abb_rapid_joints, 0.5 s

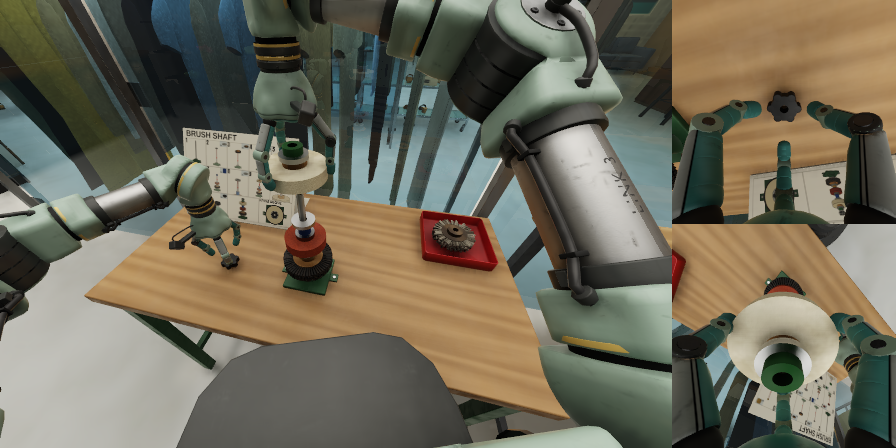R joints 120 5 -90 71 -108 127 123, 489 23 348, 0 -1 -100, 16 99 -1, 112, tips 0 -65 148, 56 31 147, -56 31 147. L joints 85 41 -88 88 -128 107 100, 551 253 64, 0 -1 -100, 6 100 -1, 59, tips 0 38 147, 33 -19 147, -32 -19 147. Torso joints 253. Base. Head -7 43. Camera 109 -8 553, 72 -9 -69, -12 -99 0
T_ROB_R: MoveAbsJ [119.6,5.1,-90.4,71.1,-107.8,126.6,123.1], vmax, fine, tool0;
T_ROB_R: g_MoveTo 112.3;
T_ROB_R: Set_thumb [0.0,-65.2,147.8];
T_ROB_R: Set_index [55.7,30.7,146.8];
T_ROB_R: Set_middle [-55.7,30.7,146.8];
T_ROB_L: MoveAbsJ [84.7,41.2,-87.8,88.0,-128.0,106.8,99.6], vmax, fine, tool0;
T_ROB_L: g_MoveTo 59.3;
T_ROB_L: Set_thumb [0.0,38.0,146.6];
T_ROB_L: Set_index [32.7,-18.5,146.5];
T_ROB_L: Set_middle [-32.4,-18.6,146.7];
Set_torso [252.9];
Set_base [0.0,0.0,0.0];
Set_head [-6.9,43.1];

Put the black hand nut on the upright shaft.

T_ROB_R: MoveAbsJ [118.5,5.5,-90.1,72.6,-108.1,125.6,124.7], vmax, fine, tool0;
T_ROB_R: g_MoveTo 97.7;
T_ROB_R: Set_thumb [0.0,-45.4,147.8];
T_ROB_R: Set_index [23.7,13.7,143.8];
T_ROB_R: Set_middle [-23.1,13.9,143.7];
T_ROB_L: g_MoveTo 59.7;
T_ROB_L: Set_thumb [0.0,37.6,146.7];
T_ROB_L: Set_index [33.1,-18.7,146.6];
T_ROB_L: Set_middle [-32.7,-18.8,146.8];
